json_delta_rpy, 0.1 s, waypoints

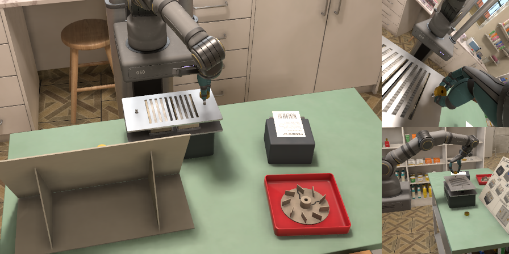R 479 96 944, 0 0 -100, -95 30 0, 21, tips 14 22 104, 20 55 106, 5 55 105. Base. Camera 1567 -180 1748, -75 16 -64, 22 98 0

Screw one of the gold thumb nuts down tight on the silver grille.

{"arm": {"position": {"x": -0.8, "y": 0.8, "z": -11.3}, "grip": 0.08, "thumb": {"thumb_x": 2.3, "thumb_y": 20.2, "thumb_z": -6.1}, "index": {"index_x": -1.9, "index_y": -11.8, "index_z": -3.8}, "middle": {"middle_x": -0.4, "middle_y": -8.4, "middle_z": -3.1}}, "base": {"forward": 0.6, "left": -0.1, "turn_left": 0.0}}
